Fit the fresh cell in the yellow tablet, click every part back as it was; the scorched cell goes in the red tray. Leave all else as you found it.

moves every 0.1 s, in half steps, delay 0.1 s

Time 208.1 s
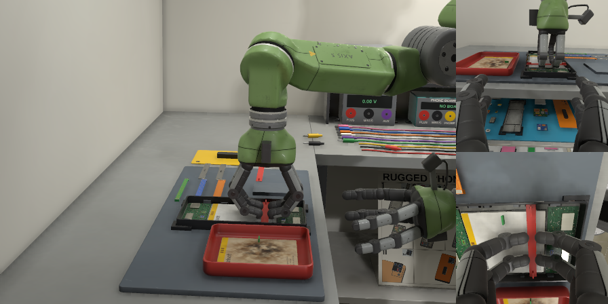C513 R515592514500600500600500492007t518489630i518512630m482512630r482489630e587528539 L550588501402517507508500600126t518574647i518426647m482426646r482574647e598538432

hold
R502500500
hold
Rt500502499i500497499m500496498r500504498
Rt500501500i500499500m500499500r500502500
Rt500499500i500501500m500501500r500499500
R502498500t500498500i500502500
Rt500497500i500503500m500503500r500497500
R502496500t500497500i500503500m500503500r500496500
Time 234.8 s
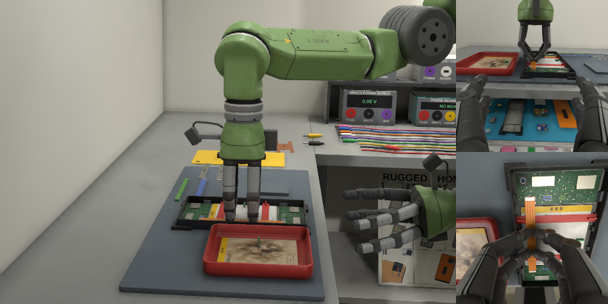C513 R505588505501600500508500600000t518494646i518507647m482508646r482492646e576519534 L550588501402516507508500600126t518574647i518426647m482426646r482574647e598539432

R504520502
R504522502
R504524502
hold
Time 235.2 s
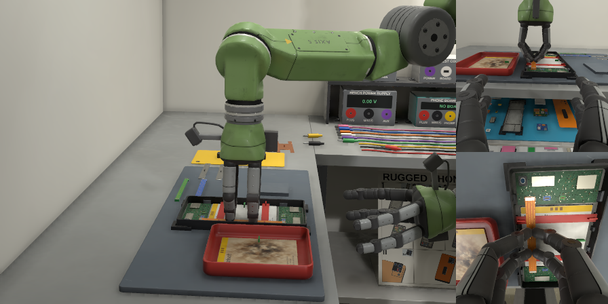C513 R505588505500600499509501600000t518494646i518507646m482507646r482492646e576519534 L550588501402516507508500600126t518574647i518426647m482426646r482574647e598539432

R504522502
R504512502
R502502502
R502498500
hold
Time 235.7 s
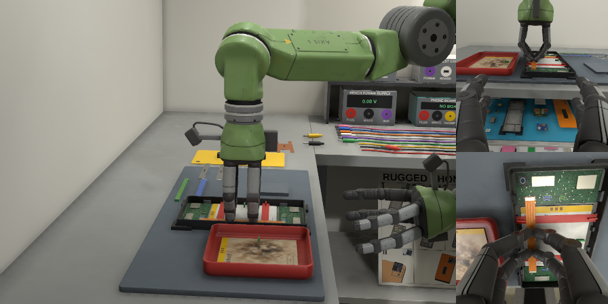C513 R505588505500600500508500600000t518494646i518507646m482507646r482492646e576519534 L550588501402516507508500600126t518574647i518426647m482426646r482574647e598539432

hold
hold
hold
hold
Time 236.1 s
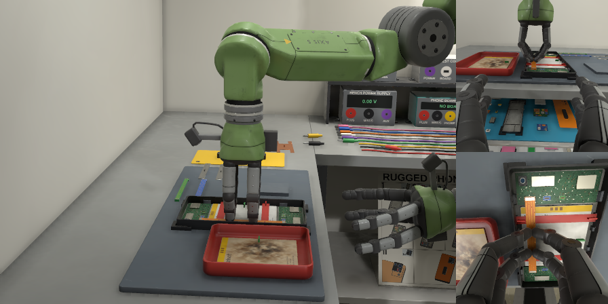C513 R505588505501600500508500600000t518494646i518507646m482507646r482492646e576519534 L550588501402517507508500600126t518574647i518426647m482426646r482574647e598539432

Rt500504498i500492496m500492496r500508496
Rt500497500i500501499m500501499r500500499
R502496502t500492500i500507500m500507500r500494500
R502494502t500491501i500509501m500508501r500493501
R502492500t500491501i500508501m500508501r500492501
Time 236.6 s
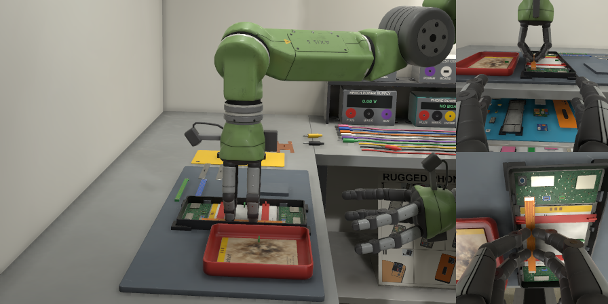C513 R505588506501600500508500600005t518489646i518510646m482510646r482489646e576519534 L550588501402517507508500600126t518574647i518426647m482426646r482574647e598539432

R502490500t500497501m500503501r500496501
R502488500i500501500m500501500r500499500
R502486500t500501500
R502486500
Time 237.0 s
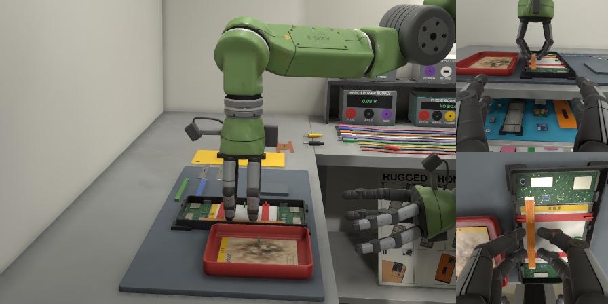C513 R505586506501600500508500600016t518484647i518516647m482515647r482484647e576519534 L550588501402516507508500600126t518574647i518426647m482426646r482574647e598539432

R502486500
R502486500
R502490500
R502494500
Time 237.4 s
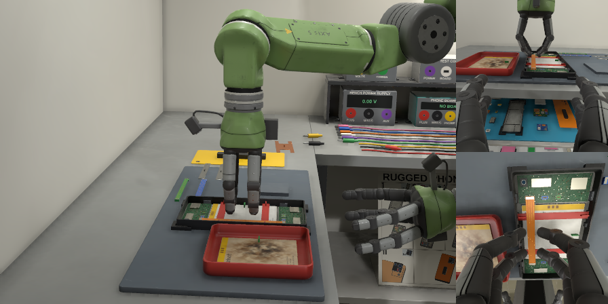C513 R505583505501600500508500600015t518485647i518515647m482515647r482484647e576518534 L550588501402517507508500600126t518574647i518426647m482426646r482574647e598539432

R502496502
hold
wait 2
Rt500498501i500502501m500503501r500498501
Rt500483504i500516504m500517504r500484504
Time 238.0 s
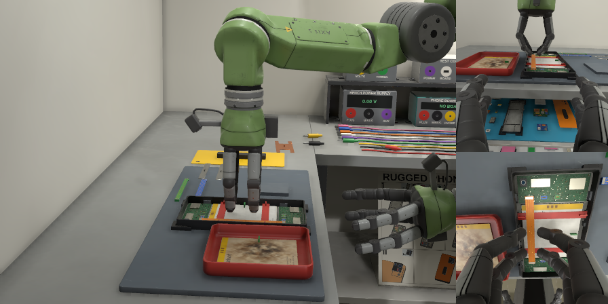C513 R505583506501600500508500600015t518485647i518515647m482515647r482484647e576518534 L550588501402517507508500600126t518574647i518426647m482426646r482574647e598539432

Rt500463505i500537505m500538505r500463505
Rt500453500i500550500m500550500r500450500
Rt500461495i500542495m500541495r500458495
Rt500478495m500524494
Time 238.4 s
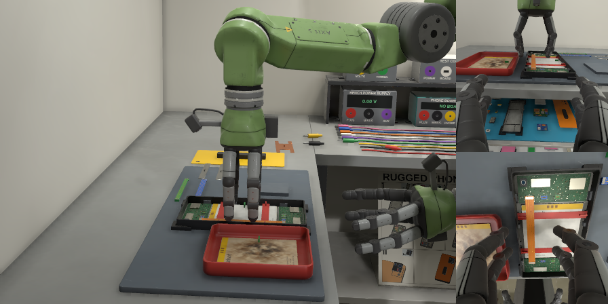C513 R505583506501600500508500600085t518448652i518550652m482550652r482450652e576518534 L550588501402517507508500600126t518574647i518426647m482426646r482574647e598539432

hold
Rt500497499
hold
hold
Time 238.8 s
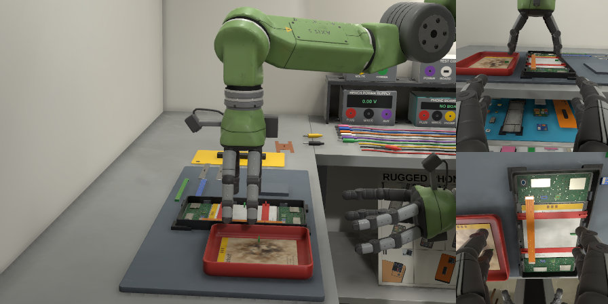C513 R505583506501600500508500600126t518427647i518573647m482574647r482427647e576518534 L550588501402517507508500600126t518574647i518426647m482426646r482574647e598539432

R496494514500504500500t500511500i500494500m500494500r500506500
R489488528500510500500t500513500i500488500m500489500r500511500
R487490536500522500500t500511500i500488500m500488500r500512500
R489494538500534500500t500507500i500489500m500489500r500511500
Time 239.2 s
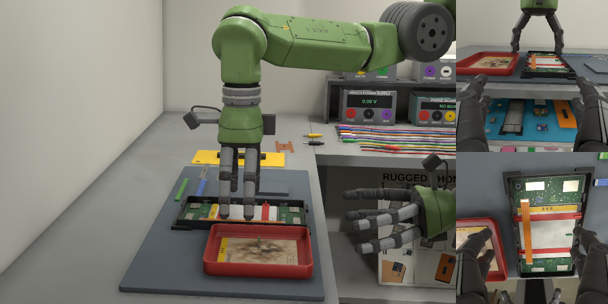C513 R504582508501600500512500599115t518436647i518567647m482567647r482433647e576517535 L550588501402517507508500600126t518574647i518426647m482426646r482574647e598539432

R489498538500538500500t500505500i500488500m500489500r500511500
R487498538500540500500t500505500i500488500m500489500r500511500
R487498536500540500500t500505500i500488500m500489500r500511500
R489498536502540500500t500506500i500488495m500489497r500511497
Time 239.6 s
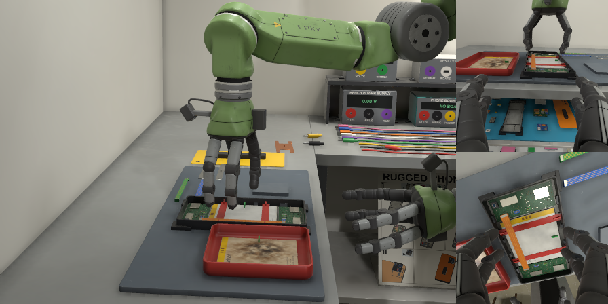C513 R501581516501600499537501593092t518444647i518552647m482553647r482447647e575518537 L550588501402517507508500600126t518574647i518426647m482426646r482574647e598539432

R489500536502540500500t500508500i500488490m500488492r500511492
R487498538500540502500t500508500i500488485m500487486r500512486
R487498538500538502500t500509496i500489489m500488487r500512487
R489500538502538500500t500509492i500490494m500490492r500511492
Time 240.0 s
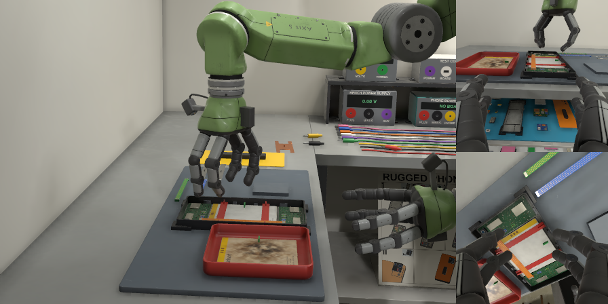C513 R498581524500600499562500578066t518453647i518535637m482536639r482463639e573518540 L550588501402517507508500600126t518574647i518426647m482426646r482574647e598539432

R487500538502540500500t500509489i500490498m500490497r500511497
R487498536500540500500t500512488i500489499m500490499r500510499
R487498536500540500500t500510492i500489500m500488500r500512500
R487498536502540500500t500508496i500495500m500495500r500505500
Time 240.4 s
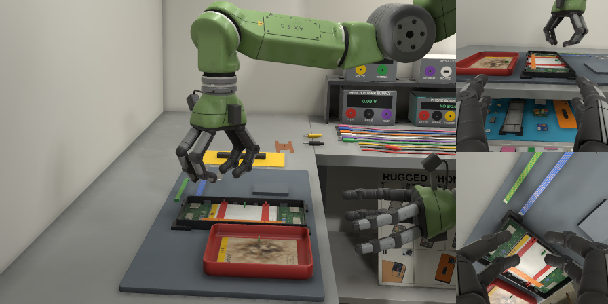C513 R495581531500600499582500557040t518467635i518522631m482524631r482477631e571519542 L550588501402517507508500600126t518574647i518426647m482426646r482574647e598539432

R487498538502540500500t500507499i500495500m500495500r500505500
R489498538500538502500t500510500m500497500r500503500
R489500536500538502500t500503499i500499499m500498499r500502499
R487500536502540500500t500502498i500495498m500495498r500506498
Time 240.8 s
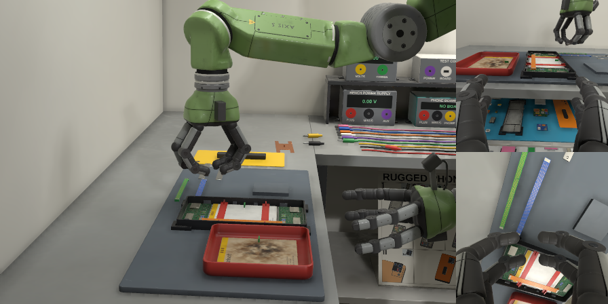C513 R492581539500600499595500531021t518478631i518515631m482516631r482484631e569518544 L550588501402517507508500600126t518574647i518426647m482426646r482574647e598539432

R487498536502540500500t500502500i500499500m500499500r500501500
R487500538500538500500t500506501i500500501
R487506538500530500500t500501500m500500501r500499500
R489510536500522500500t500502498i500497498m500496498r500503498
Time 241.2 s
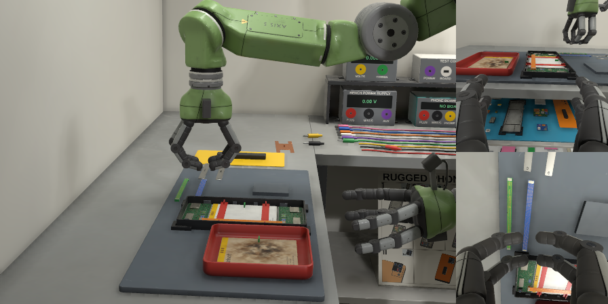C513 R489581547500600500600500503015t518482631i518513630m482514630r482486630e566518547 L550588501402517507508500600126t518574647i518426647m482426646r482574647e598539432

R493524524t500502500i500501500m500501500r500499500
R498536510r500499501
R502538502502500502500m500502501
R502528498
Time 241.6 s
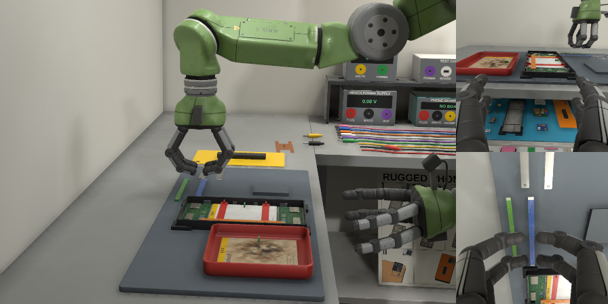C513 R486586552501600500600499493013t518485630i518513630m482514630r482486630e563519549 L550588501402517507508500600126t518574647i518426647m482426646r482574647e598539432

R502514498
hold
R502500500
hold
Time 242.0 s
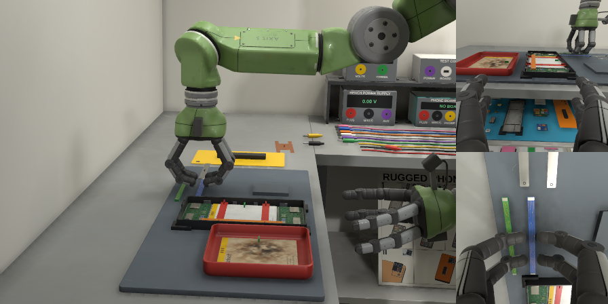C513 R487590552500600500600500493013t518485631i518514630m482514630r482486631e564520549 L550588501402517507508500600126t518574647i518426647m482426646r482574647e598539432

hold
R502504498
R502510498
R502514498
R502512500
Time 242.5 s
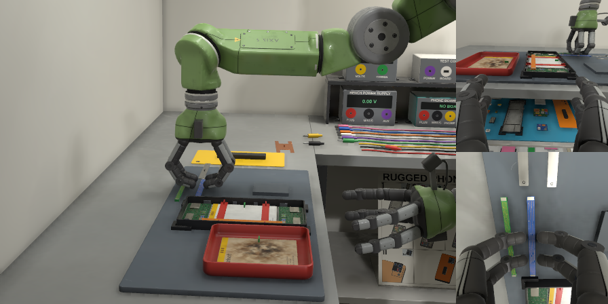C513 R487592552500600500600500493013t518485631i518514630m482514630r482486631e564520549 L550588501402517507508500600126t518574647i518426647m482426646r482574647e598539432

hold
hold
R502500500
hold
Rt500503500i500497500m500497500r500503500
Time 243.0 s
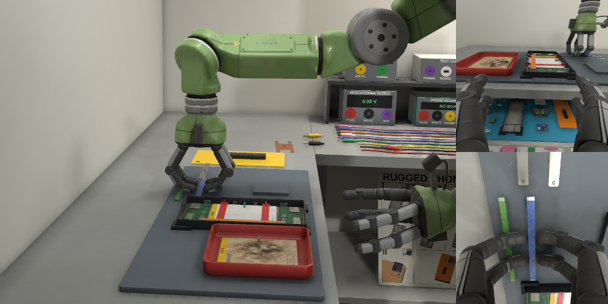C513 R487593552500600500600500493013t518485631i518514630m482514630r482486631e563521549 L550588501402517507508500600126t518574647i518426647m482426646r482574647e598539432

Rt500506500i500495500m500495500r500505500
R502500500i500495500m500495500r500505500
Rt500504500i500495500m500495500r500505500
Rt500499500i500499500m500499500r500501500
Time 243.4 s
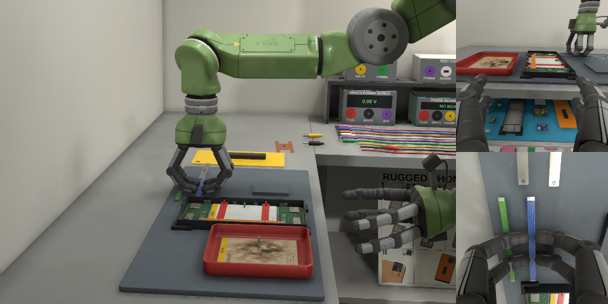C513 R487593552500600500600500493005t518490631i518511631m482511631r482490631e563521549 L550588501402517507508500600126t518574647i518426647m482426646r482574647e598539432

Rt500502498i500495497m500495497r500505497
hold
R502498500t500502498
R502494500
R502488500
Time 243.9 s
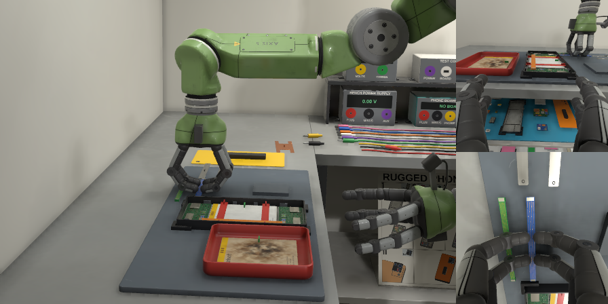C513 R487593552500600500600500493003t518490630i518509630m482509630r482491630e563521549 L550588501402517507508500600126t518574647i518426647m482426646r482574647e598539432

R504482498
R508472486500498500500
R513464474500490500500
R519472462500470498500
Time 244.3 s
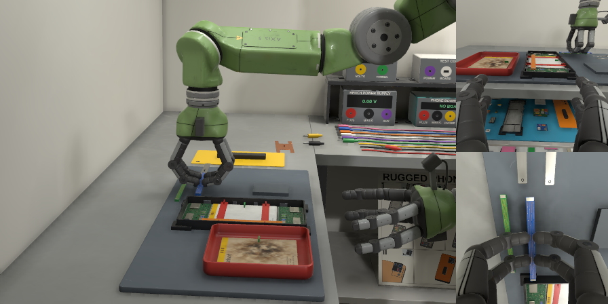C513 R488588550499600500600501496003t518490630i518509630m482509630r482491630e565520548 L550588501402517507508500600126t518574647i518426647m482426646r482574647e598539432

R521484452500448500500
R523494448500438500500
R525498447500434500500
R525498447500434500500
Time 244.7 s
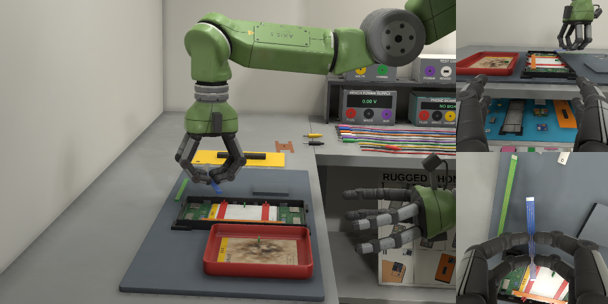C513 R492586541499600500595500531003t518490630i518509630m482509630r482491630e569521545 L550588501402516507508500600126t518574647i518426647m482426646r482574647e598539432

R525500447498434500500
R525500449498434498500e516492484 Le500502500
R525500447500434500500
R525498447500434500500
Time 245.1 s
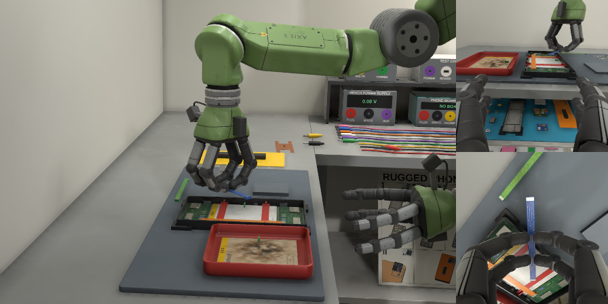C513 R497586530500600500570500572003t518490630i518509630m482509630r482491630e573520542 L550588501402516507508500600126t518574647i518426647m482426646r482574647e598539432

R525498449500434500500
R525500451500436500500
R523502452498440500500
R521504456498450500500
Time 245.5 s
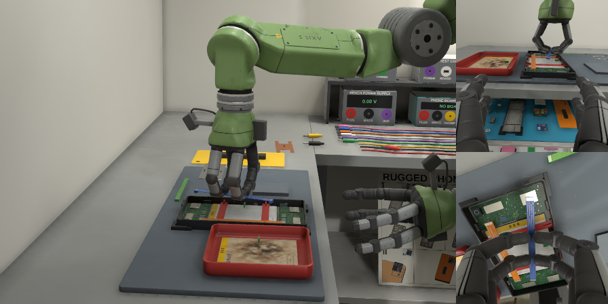C513 R502586519499600500529500596003t518490630i518509630m482509630r482491630e577520539 L550588501402517507508500600126t518574647i518426647m482426646r482574647e598539432

R519506462500464500500
R515512472500482500500
R508516484498494500500
R504510492
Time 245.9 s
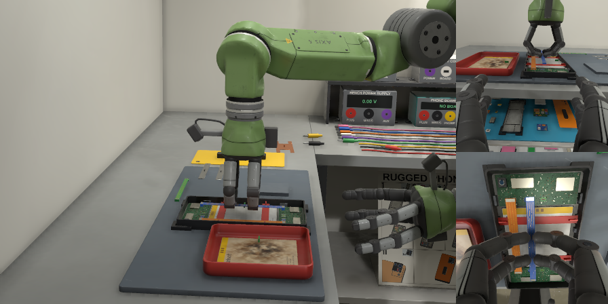C513 R505589511500600500508500600003t518490630i518509630m482509630r482491630e578521536 L550588501402517507508500600126t518574647i518426647m482426646r482574647e598539432

hold
R502500500
hold
hold
R500502500500502500500
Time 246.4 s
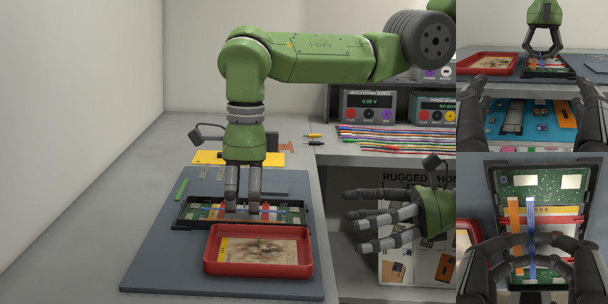C513 R505590511500600499508501600003t518490630i518509630m482509630r482491630e578521536 L550588501402517507508500600126t518574647i518426647m482426646r482574647e598539432

R500506500
R500508500
R502506500
hold
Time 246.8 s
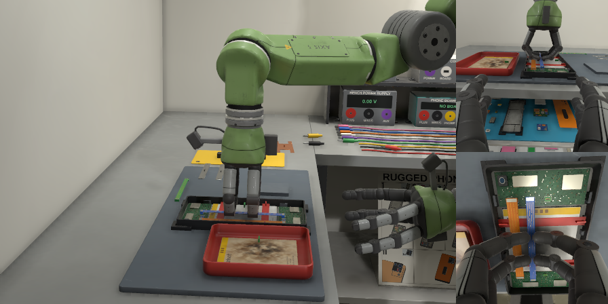C513 R505591511500600499508501600003t518490630i518509630m482509630r482491630e578521536 L550588501402517507508500600126t518574647i518426647m482426646r482574647e598539432

R504502500
hold
R502502500502500498500
R502502500
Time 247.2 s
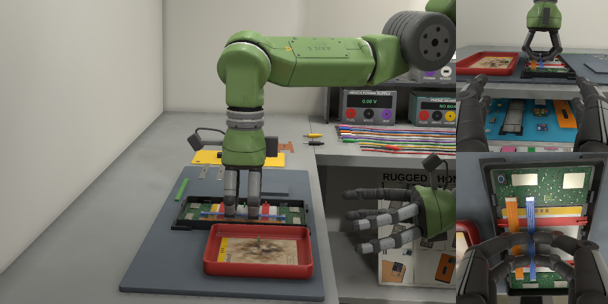C513 R505592511500600499509501600003t518490630i518509630m482509630r482491630e578521536 L550588501402516507508500600126t518574647i518426647m482426646r482574647e598539432

R502502500500500500500
hold
hold
R502502500
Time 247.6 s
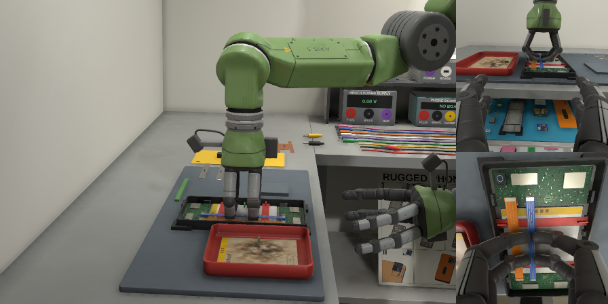C513 R505592511500600500509500600003t518490630i518509630m482510630r482491630e578521536 L550588501402517507508500600126t518574647i518426647m482426646r482574647e598539432

R502506500
R502510500
R502512502
R502516502
R504520502
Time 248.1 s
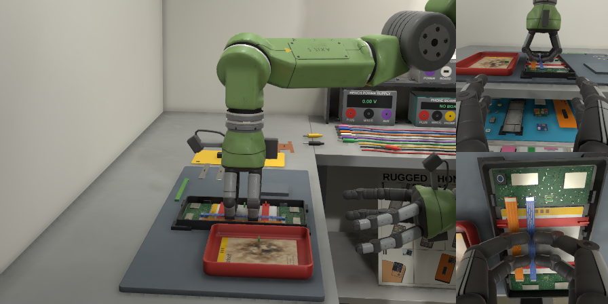C513 R505592511500600500509500600003t518490629i518509630m482510630r482491630e578521536 L550588501402516507508500600126t518574647i518426647m482426646r482574647e598539432

R504522502
R504522502
hold
R504520502
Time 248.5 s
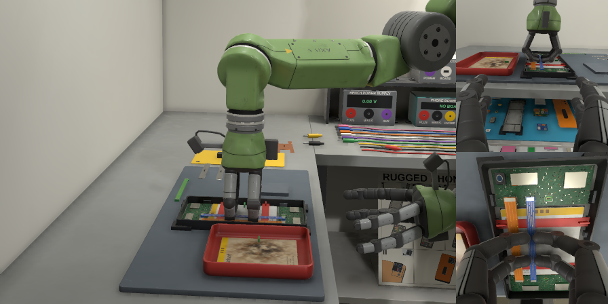C513 R505593511499600499509501600003t518491629i518510629m482510629r482491629e578522536 L550588501402516507508500600126t518574647i518426647m482426646r482574647e598539432

R502510500
R502500500
R502498500
R502498500
